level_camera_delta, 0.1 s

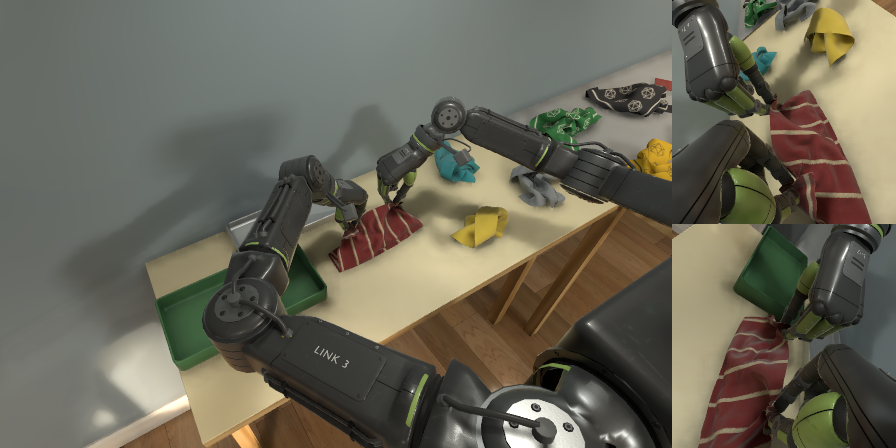R 117 640 659, -2 100 2, -95 -1 -32, 0, tips 15 39 123, 17 55 124, 7 44 66, -10 42 59, -22 40 54. L 16 647 592, -2 100 3, -74 0 -67, 0, tips 15 -39 123, 16 -55 124, 6 -44 66, -10 -42 59, -22 -41 54. Base. Camera 1515, -2 74 68, 100 2 0

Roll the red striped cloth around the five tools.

R494506509497501498501t501501499i500499500m500500500r500500500l501500500 L495505509497499498500t500499500i500500500m500500500r500500500l501500500 B500500500
